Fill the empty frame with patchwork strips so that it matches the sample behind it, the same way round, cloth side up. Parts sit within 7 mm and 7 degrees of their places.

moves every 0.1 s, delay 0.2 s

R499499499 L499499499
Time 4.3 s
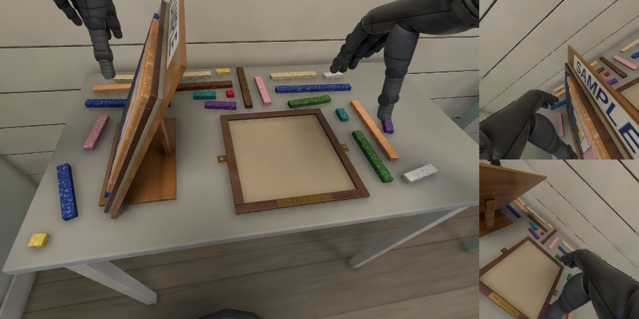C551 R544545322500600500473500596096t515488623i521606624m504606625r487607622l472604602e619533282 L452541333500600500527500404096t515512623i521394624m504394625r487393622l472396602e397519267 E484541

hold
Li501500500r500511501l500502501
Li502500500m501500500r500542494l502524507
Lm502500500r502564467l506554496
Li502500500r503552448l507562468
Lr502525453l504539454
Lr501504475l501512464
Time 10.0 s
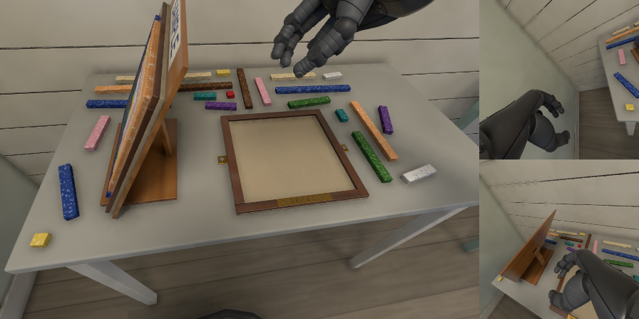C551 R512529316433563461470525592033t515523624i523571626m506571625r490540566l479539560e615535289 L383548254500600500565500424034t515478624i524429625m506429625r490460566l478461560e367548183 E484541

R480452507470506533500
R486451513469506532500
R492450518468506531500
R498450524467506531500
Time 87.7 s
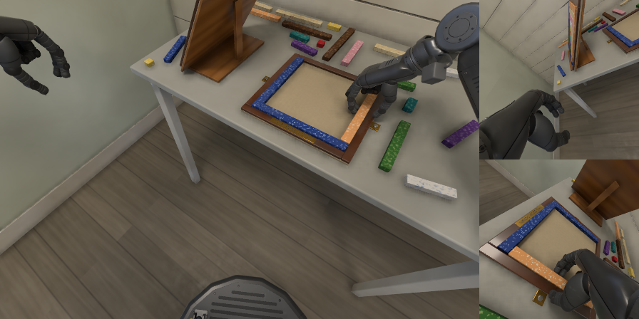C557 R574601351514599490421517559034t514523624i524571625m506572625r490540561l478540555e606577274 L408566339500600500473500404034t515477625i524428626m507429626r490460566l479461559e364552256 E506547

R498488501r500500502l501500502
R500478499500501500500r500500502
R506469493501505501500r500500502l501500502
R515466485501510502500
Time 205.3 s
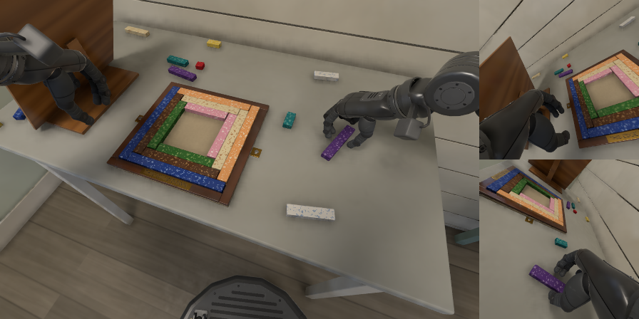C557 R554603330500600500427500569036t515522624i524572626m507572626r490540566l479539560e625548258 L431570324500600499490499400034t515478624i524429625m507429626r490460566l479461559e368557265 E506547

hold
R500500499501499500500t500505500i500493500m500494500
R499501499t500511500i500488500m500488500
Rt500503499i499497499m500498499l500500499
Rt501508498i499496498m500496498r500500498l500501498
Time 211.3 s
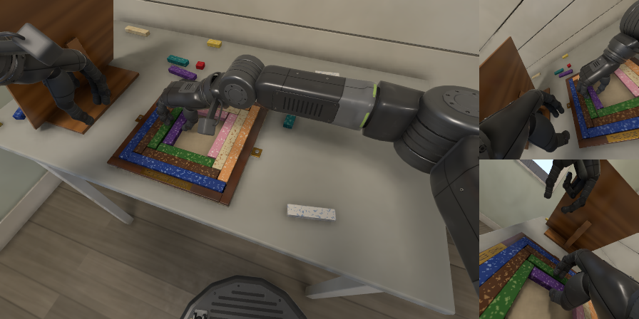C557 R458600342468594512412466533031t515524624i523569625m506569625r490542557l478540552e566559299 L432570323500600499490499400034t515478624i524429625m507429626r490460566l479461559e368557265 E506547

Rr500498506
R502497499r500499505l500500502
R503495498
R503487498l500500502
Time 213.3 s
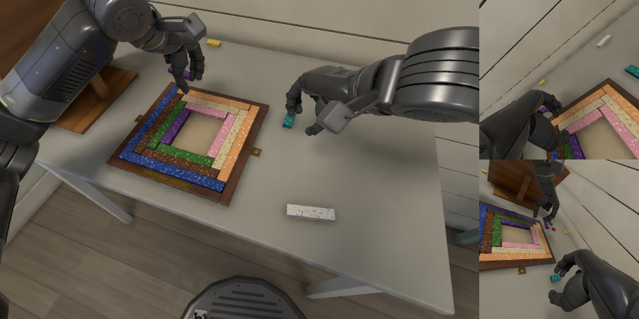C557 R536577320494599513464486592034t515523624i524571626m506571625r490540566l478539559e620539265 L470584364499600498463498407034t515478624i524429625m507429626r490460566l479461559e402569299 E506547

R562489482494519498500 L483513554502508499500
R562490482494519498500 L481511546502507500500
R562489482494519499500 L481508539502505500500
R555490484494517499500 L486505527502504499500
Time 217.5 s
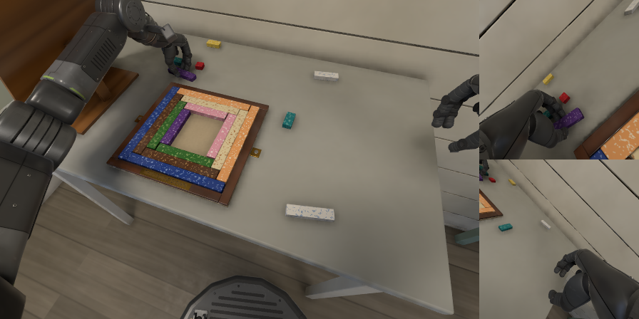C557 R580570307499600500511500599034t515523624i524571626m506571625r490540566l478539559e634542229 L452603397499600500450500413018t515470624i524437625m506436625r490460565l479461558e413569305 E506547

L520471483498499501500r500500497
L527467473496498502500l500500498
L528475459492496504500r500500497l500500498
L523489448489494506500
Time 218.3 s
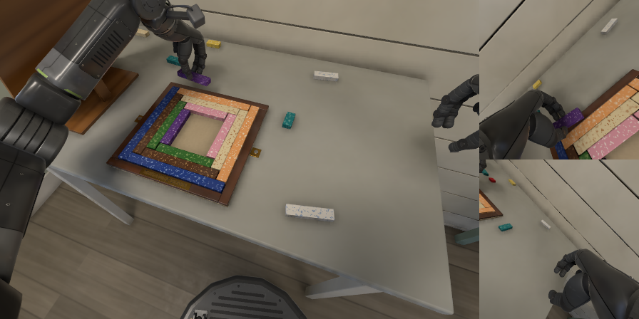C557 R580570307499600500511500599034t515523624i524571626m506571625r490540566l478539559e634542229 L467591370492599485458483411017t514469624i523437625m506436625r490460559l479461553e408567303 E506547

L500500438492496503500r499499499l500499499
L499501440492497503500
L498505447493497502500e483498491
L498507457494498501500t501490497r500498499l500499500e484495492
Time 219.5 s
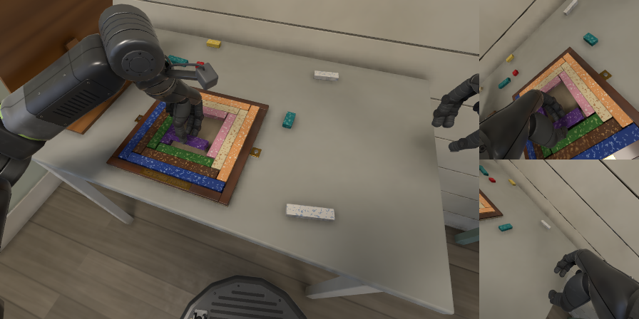C557 R580570307499600500511500599034t515523624i524571626m506571625r490540566l478539559e634541230 L467595329488594468467465412017t514469624i523437625m506436625r490457556l478458551e397570296 E506547

L499507500500498500500
L499510500
L499511500
L499509499
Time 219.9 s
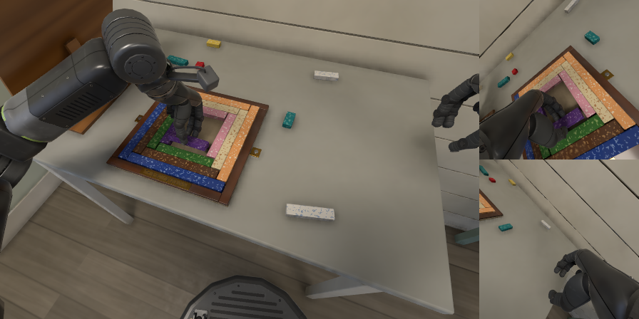C557 R580570307499600500511500599034t515523624i524571626m506571625r490540566l478539559e634541230 L467598329488594467469465412017t514469624i523437625m506436625r490457556l478458551e396571295 E506547

L499506499
hold
hold
hold
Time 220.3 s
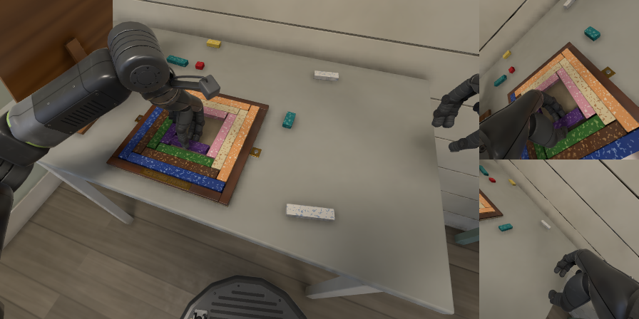C557 R580570307499600500511500599034t515523624i524571626m506571625r490540566l478539559e634541230 L467601329488594467469465412017t514469624i523437625m506436625r490457556l478458551e396572294 E506547

Lt500495498i500503499m500502499
Lt500501500i500501500m500501500
L499498499i500499500m500499500
L499497498t500501500i500498500m500498500
L498497495t500501500i500497500m500497500
L497498492t500503500i500497500m500496500
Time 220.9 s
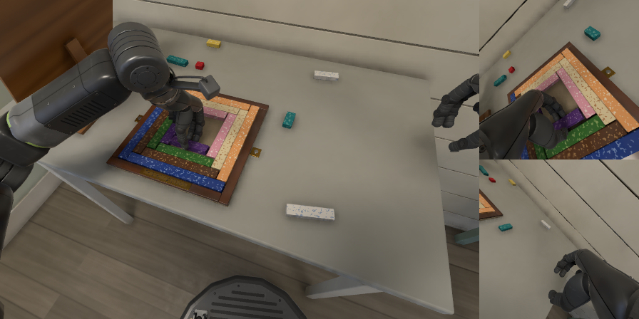C557 R580570307499600500511500599034t515523624i524571626m506571625r490540566l478539559e634541230 L467601329488594467469465412020t514471624i523436625m506435625r490457556l478458551e396572294 E506547

L496499491t501507500i500494500m500494500r500502504l500500503
L496499492t501506500r500501504l500501504
L498499495r500502507l501503504
Ll501502505
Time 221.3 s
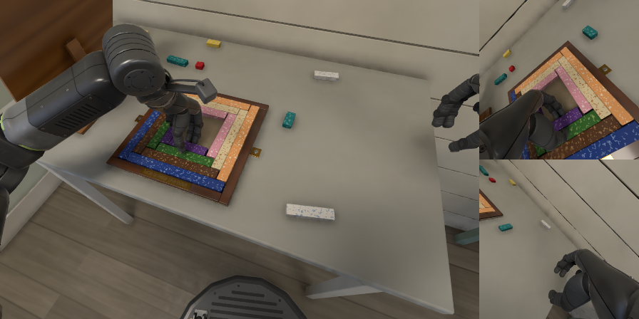C557 R580570307499600500511500599034t515523624i524571626m506571625r490540566l478539559e634541230 L466600326488594468469465411032t515476624i523430625m506430625r490459559l478459553e394572293 E506547

L500499500r500501505l500500503
L500496502r500500502l500500503
L500488502r500500502
L501479500501499499500e502489506
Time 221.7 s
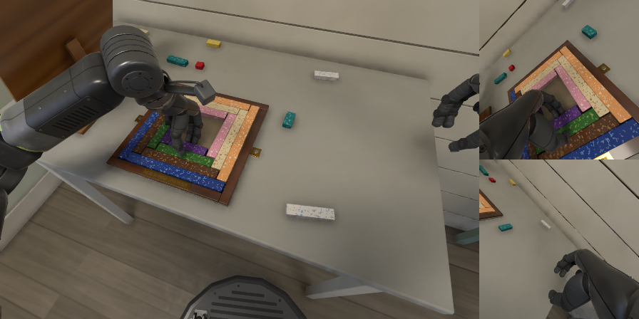C557 R580570307499600500511500599034t515523624i524571626m506571625r490540566l478539559e634541230 L466600326488594467469465412034t515478624i523429625m506428625r490460565l478460558e394572293 E506547

L507469495504493498500e501475509
L513463489507486498500e501462511
L521463483511479498500e508455515
L528469479514474498500e519454519
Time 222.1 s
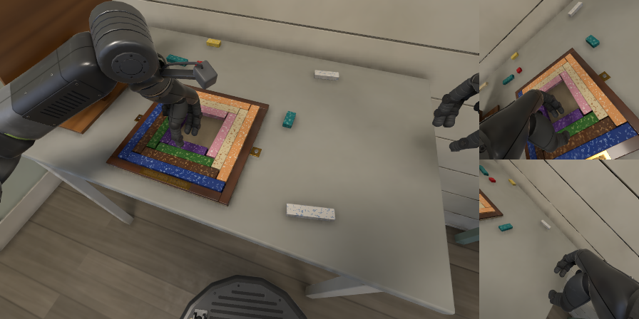C557 R580570307499600500511500599034t515523624i524571626m506571625r490540566l478539559e634541229 L469589325493596471477471407034t515478624i523429625m506428625r490460566l478461559e395562296 E506547

L536475474516472499500e538452526
L543478471516474500500e556446528
L550487468512484500500e567442522
L555496466509494500500e571439512
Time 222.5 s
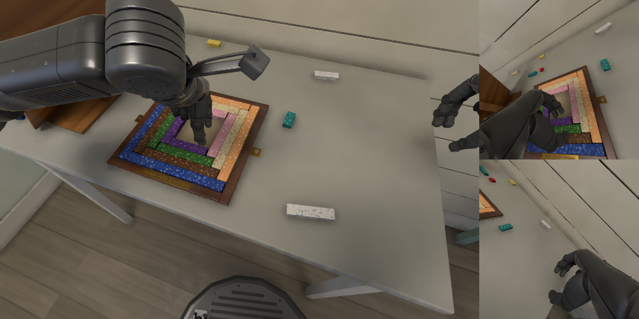C557 R580570307499600500511500599034t515523624i524571626m506571625r490540566l478539559e634541230 L484578316501600492512492401034t515478624i523429625m506428625r490460566l478461559e409542306 E506547

L556507465505504500500e569444502
Re501496500 L555512465502511500500e566452494
L553516466500514500500e561474494
L552516467499515500500e558495496
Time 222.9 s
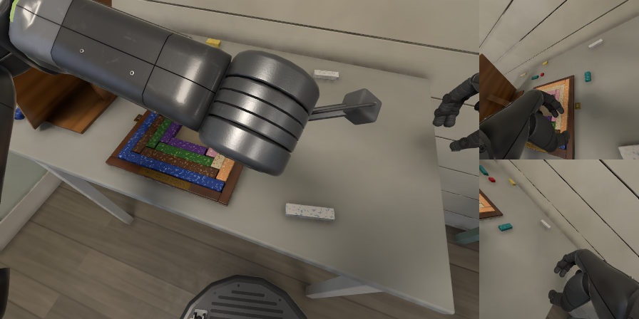C557 R580570307499600500511500599034t515523624i524571626m506571625r490540566l478539559e633541230 L506580302500600501511501401034t515478624i523429625m506428625r490460566l478461559e437519308 E506547

L547518471499514499500e550512499
L539516476499512499500e540519500
L526514483500509499500
L514511490500505499500
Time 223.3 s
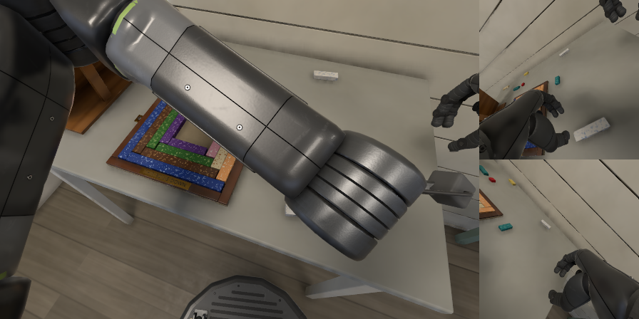C557 R580570307499600500511500599034t515523624i524571626m506571625r490540566l478539559e633541230 L525588291500600500492500400034t515478624i523429625m506428625r490460566l478461559e458521307 E506547

L504505496
hold
L499499499
hold
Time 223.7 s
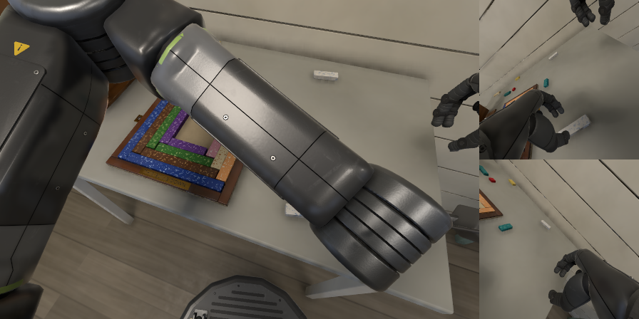C557 R580570307499600500511500599034t515523624i524571626m506571625r490540566l478539559e633541230 L529591288500600500487500401034t515478624i523429625m506428625r490460566l478461559e463524307 E506547

L499501499t500501500i500499500m501499500
L499507499e502513503
L499514499e501525507
L499521499e503534507
L499525499500501500500e502536506
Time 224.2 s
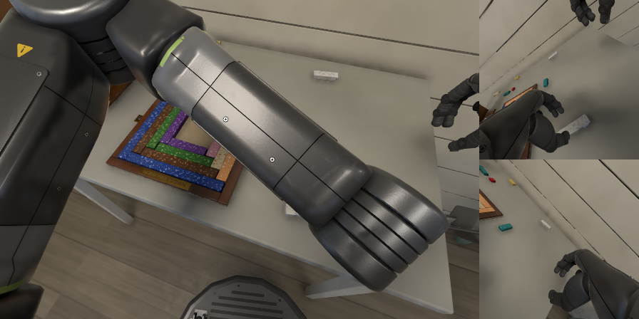C557 R580570308499600500511500599034t515523624i524571626m506571625r490540566l478539559e633541230 L529593288500600500487500401035t515478624i523428625m507428625r490460566l478461559e463529308 E506547

L499521499e503530503
L499514499e501521502
Le501511501
L499501500
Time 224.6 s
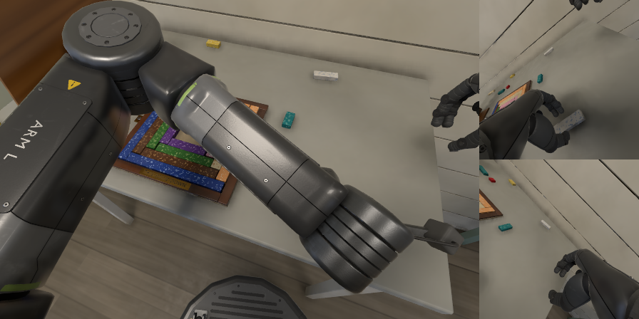C557 R580570307499600500511500599034t515523624i524571626m506571625r490540566l478539559e633541230 L529602288500600500486500401036t515479624i523428625m507428625r490460566l478461559e463541310 E506547

hold
hold
L499500499500499500500t500497500i500502500m500502500e501505500
L498500499t500492500i500508500m500507500e501509500
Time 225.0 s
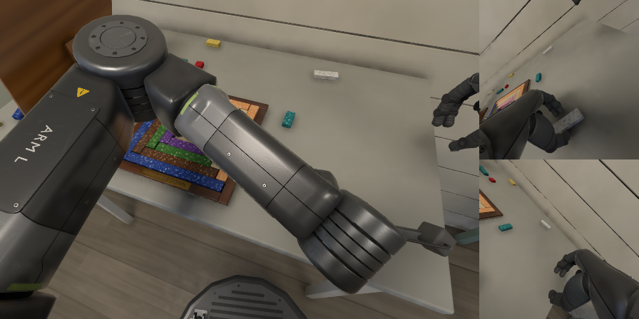C557 R580570307499600500511500599034t515523624i524571626m506571625r490540566l478539559e633541230 L529603288500600500486500401036t515479624i523428625m507428625r490460566l478461559e463542310 E506547

Lt500489500i500511500m500511500
Lt500498500i500502500m500502500
L499499499t501495499i500501500m499501500r500500499
Lt501491498i499502499m499501499r500500497l501500497
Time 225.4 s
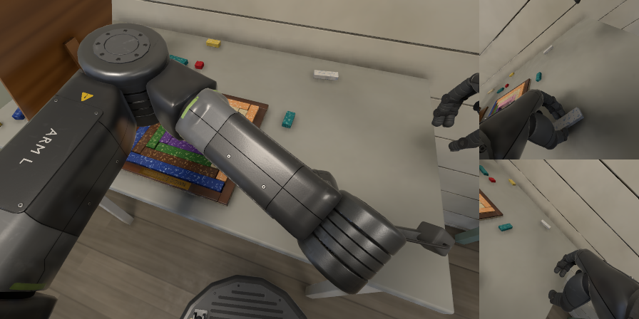C557 R580570307499600500511500599034t515523624i524571626m506571625r490540566l478539559e633541230 L529603288500600500487500401021t515471625i524436625m507435625r490460566l478461559e463544310 E506547

Lt501488497i499506499m499505499
L499497499r500500497
L499488499i500506498m500505498r500500497l501499498
L497476501501502500500i500506498m500505498l501499498
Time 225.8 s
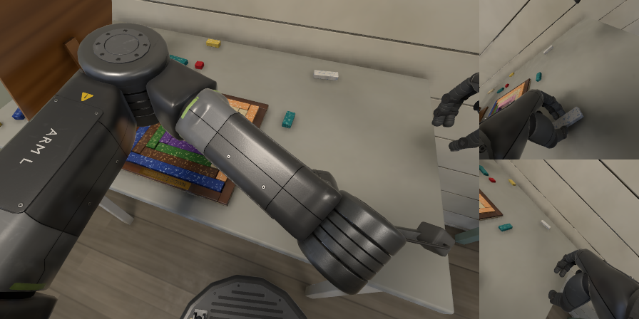C557 R580570307499600500511500599034t515523624i524571626m506571625r490540566l478539559e633541230 L529603288500600500487500401018t515468624i523435625m506435625r490460563l479461556e463544310 E506547

L489469509502510499500r500500497l500500498e476487504
L479470518504520499500r500500497l500500498e451488508
L470481526505527498500e430492507
L466492529506531498500t501490497r500499498l500499498
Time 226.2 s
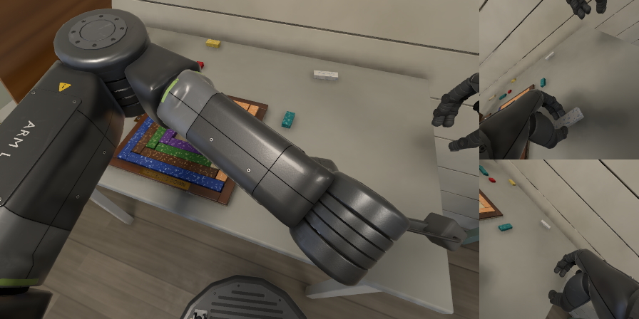C557 R580570308499600500511500599034t515523624i524571626m506571625r490540566l478539559e633541230 L525593292501600503474503404018t515469624i524436625m506435624r490460559l479460554e453540312 E506547

L465498530506533497500
L466499529505533496500
L465500530504533496500r499499499l500499499
L466500529504532495500e423505465
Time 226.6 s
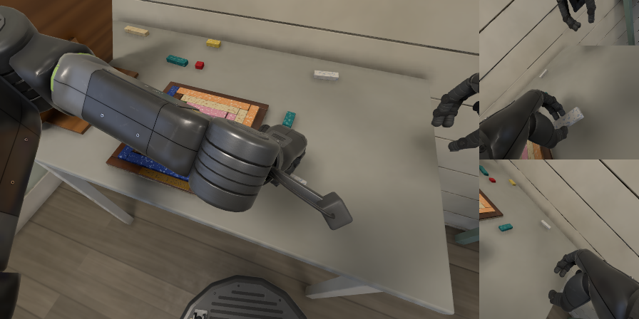C557 R580570307499600500511500599034t515523624i524571626m506571625r490540566l478539559e633541229 L512591304507599509434511425018t515469624i524436625m506435624r490459558l479459552e417541309 E506547

L469500527503529495500
L474499523502525495500r500499499
L477499521501522496500
L478499521501521496500
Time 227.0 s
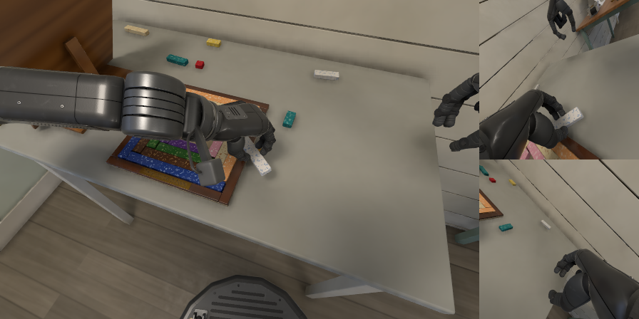C557 R580569307499600500511500599034t515523624i524571626m506571625r490540566l478539559e634541229 L500591315517598508411518458018t515469624i524436625m506435624r490458557l478458551e392541296 E506547

L478499521502520495500e485515487
L478499521501520495500e489528491
L476501521501523496500e497535497
R499499499 L473501525500527495500
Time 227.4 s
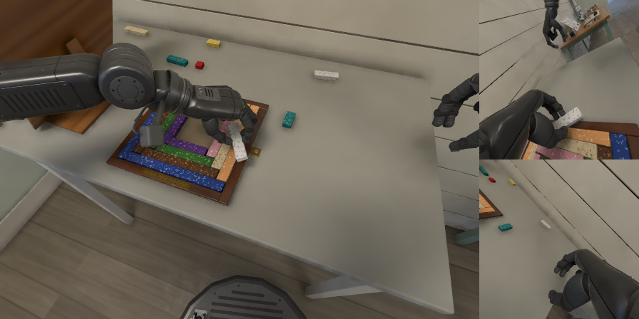C557 R580570308499600500511500599034t515523624i524571626m506571625r490540566l478539559e634541229 L492591324525597504404525485018t515469624i524436625m506435624r490458556l478458551e385547291 E506547

L472501526500528494500
L474503524500527494500
L480507518500521496500
L487510511499514498500
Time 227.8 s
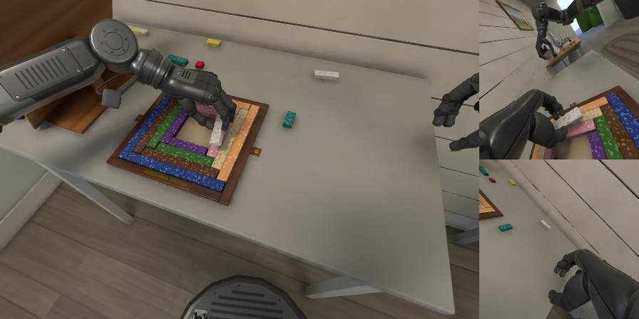C557 R580570307499600500511500599034t515523624i524571626m506571625r490540566l478539559e634541229 L481592334532595493408532520018t515469624i524436625m506435624r490458556l478458551e389557292 E506547

L494509505500508500500
hold
hold
L499499499500500500500
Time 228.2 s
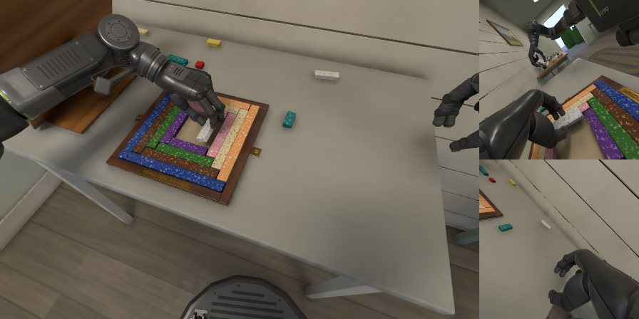C557 R580570307499600500511500599034t515523624i524571626m506571625r490540566l478539559e634541229 L478595337532594488412534532018t515469624i524436625m506435624r490458556l478458551e393560295 E506547

hold
hold
L500503500
L500507501
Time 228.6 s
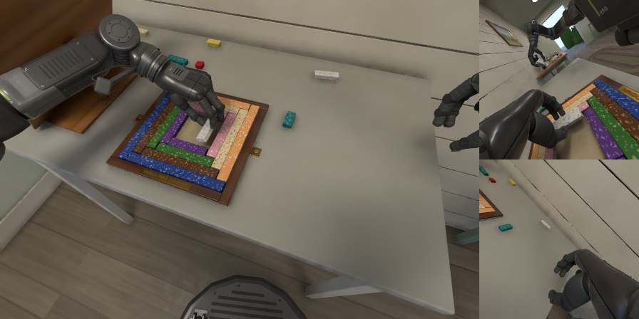C557 R580570307499600500511500599034t515523624i524571626m506571625r490540566l478539559e634541229 L478595337532594488412534532018t515469624i524436625m506435624r490458556l478458551e393560295 E506547

L500510500
L500510500
L500509499
L499506499
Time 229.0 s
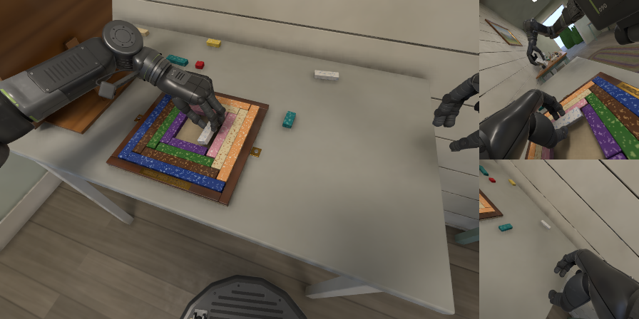C557 R580570307499600500511500599034t515523624i524571626m506571625r490540566l478539559e634541229 L478599338532594488412534532018t515469624i524436625m506435624r490458556l478458551e394562295 E506547

L499502499
L499500500500500500500
hold
L500499499
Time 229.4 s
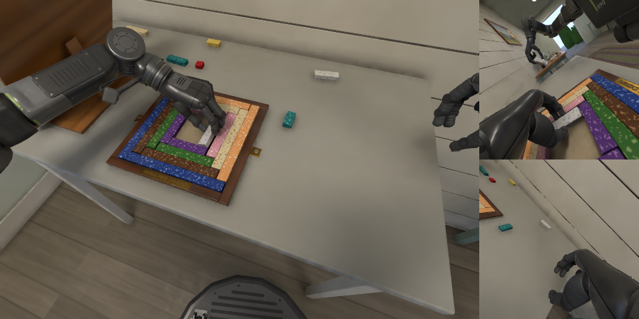C557 R580570307499600500511500599034t515523624i524571626m506571625r490540566l478539559e634541229 L478601338532594488412534532018t515469624i524436625m506435624r490458556l478458551e394563295 E506547

hold
hold
R496502510 L500498499t500495499i499503500m500502500
R493505524500501500500 Lt499500500i500501500m500501500
R488510542 L500498500t500501500i500499500m500499500
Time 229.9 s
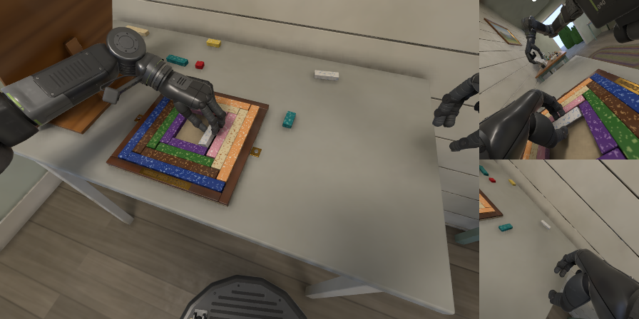C557 R580570309499600500511500599034t515523624i524571626m506571625r490540566l478539559e633541231 L478601338532594488412534533018t515469624i524436625m506435625r490458556l478458551e394563296 E506547

R485513555500502500500 L500498500t500502500i500498500m500498500
R483515561500502499500e481495555 L503497498t501502500i500497500m500497500
R483515562501502499500e477496553 L506496496t500502500i500497500m500497500
R483514562501502500500e473499551 L508497495t500505500i500496500m500496500r500501502l500501501
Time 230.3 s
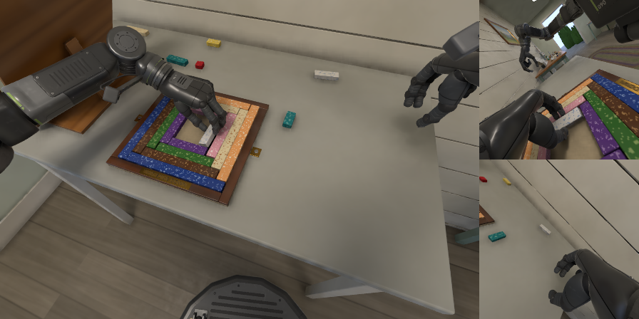C557 R575575329499600499513501599034t515523624i524571626m506571625r490540566l478539559e628539250 L478600338532594488412534532023t515471624i524434625m506433625r490458556l478458551e394563295 E506547

R483515561501502500500e470502549 L508499495t500505500i500496500r500502506l501502505
R483515563501502500500e466504548 Ll500501504
R484515563e462506546 Lt501502500l500501503
R484514563501502500500e458506543 L499498500t501501500r500500502l500500502
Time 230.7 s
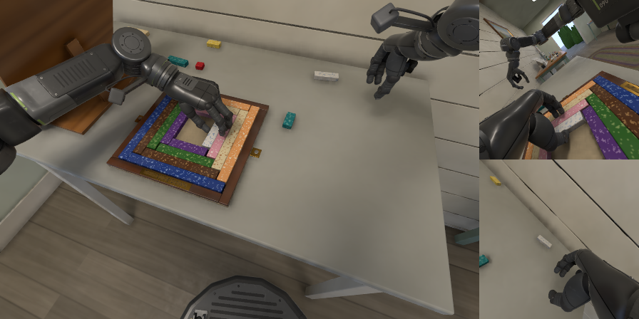C557 R568582355500600498515502599034t515523624i524571626m506571625r490540566l478539559e616539270 L481600336532594488412534533033t514478624i524429625m506429625r490460561l479460555e395563296 E506547

R484514561502502500500 L498496500r500500502
R485513555502502500500 L497488500r500500502
R488510545 L497479499500499500500m500499500r500500502l500500502e497489500
R491506532 L494471495500492501500t500499500r500500502e486483493
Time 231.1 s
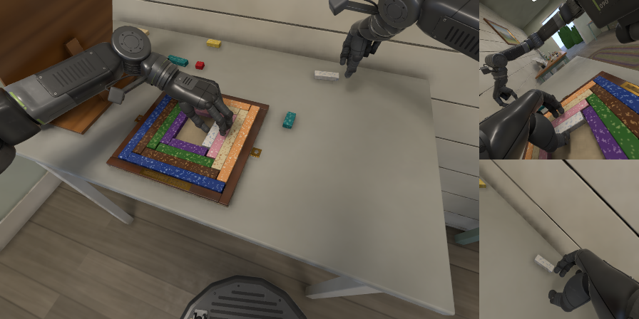C557 R562589380499600499518501598034t515523624i524571626m506571625r490540566l478539559e598542287 L481599336532594488412534532034t515478624i524429625m506429625r490460564l478460557e395562296 E506547

R495503520501501499500 L489467491501484503500r500500502
R498501509 L482471487501476505500l501500501
L478477485501470506500
L476482485500468506500
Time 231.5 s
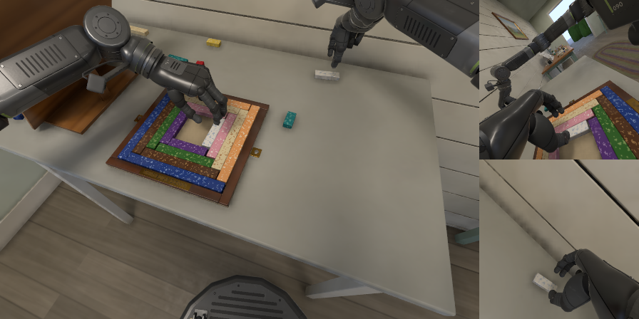C557 R559591389500600499519501598034t515523624i524571626m506571625r490540566l478539559e587544293 L476587334530595495406530514034t515478624i524429625m506428625r490460566l478460559e385554289 E506547

L475482484499467506500l500501501
L470483482498467506500
L464483479498467506500
L457483476497467505500
